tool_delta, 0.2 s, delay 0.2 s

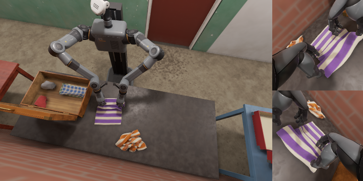R -271 1141 388, 0 99 14, 21 14 -97, 54, tips 17 11 123, 27 82 125, 6 82 124, -16 82 121. L -117 1142 380, 1 99 15, 28 -14 95, 54, tips 17 -12 123, 27 -82 125, 6 -82 125, -16 -83 121. Base. Camera 1999, 2 92 39, 100 -3 0

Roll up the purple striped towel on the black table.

R506477506475494501499t500499500i500500500r500501501 L505522508525494500501t500500500i500499499r500500500 B500500500
